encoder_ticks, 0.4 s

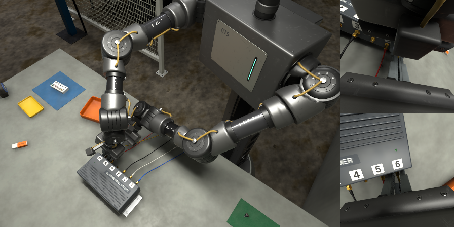R joints 89 1 -118 67 -68 -8 -40, 633 -115 897, 25 -19 -95, 27 -93 26, 15. L joints 58 -14 -100 65 -11 -85 -49, 604 -123 899, 87 12 -48, 27 -93 26, 1. Torso joints 806. Base. Camera 668 385 1786, -34 -48 -81, -82 57 0
3058,2061,700,2807,1277,1955,1596,15,2713,1892,915,2785,1927,1079,1487,1,806,0,0,2048

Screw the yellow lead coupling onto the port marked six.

3040,2183,773,2845,1384,2040,1522,0,2713,1892,915,2784,1927,1079,1487,0,806,0,0,2048
